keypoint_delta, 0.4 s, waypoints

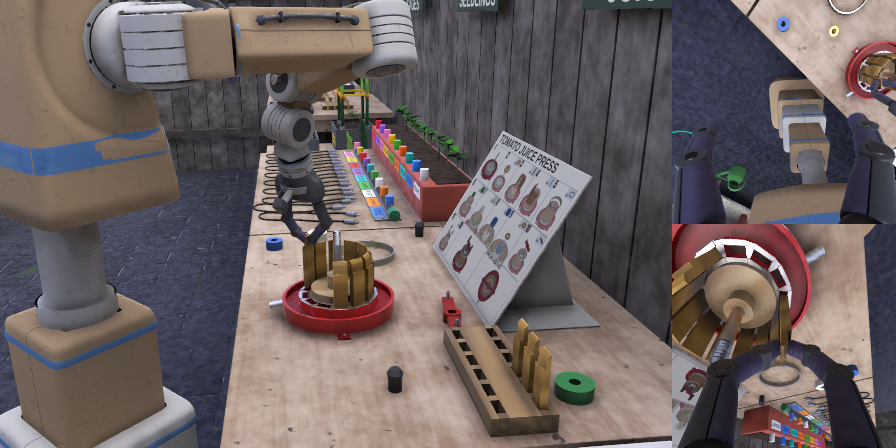R -60 393 1129, 10 94 32, -91 -5 42, 0, tips 0 -9 145, 0 8 146. L -264 112 1335, 0 100 0, 76 0 -65, 126, tips 0 75 146, 0 -74 147. Base. Camera 533, -1 31 95, 100 2 0

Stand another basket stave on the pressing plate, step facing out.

R499501498495499501503500497t500519489i500470482 L500500500500500500500500500
